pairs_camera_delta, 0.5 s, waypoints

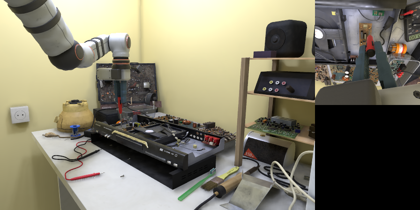R -133 -20 890, 1 98 19, -89 -8 45, 14. Camera 1070, 0 -98 -19

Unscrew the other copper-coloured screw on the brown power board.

position x=-4 y=-4 z=-9 rotation rx=+0.3 ry=+61.0 rz=+11.7 grip=-9
